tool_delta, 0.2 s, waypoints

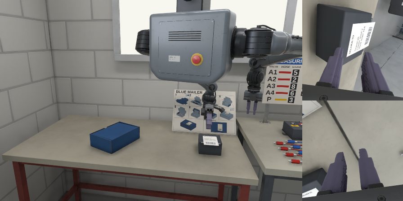R 585 397 1242, 1 100 0, 89 0 -45, 23. L 341 476 1231, -14 58 -80, -9 -82 -57, 32. Base. Camera 599, 0 26 97, 100 0 0

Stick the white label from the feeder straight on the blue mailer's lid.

R500499500500500500500 L501493505500501501500 B500500500
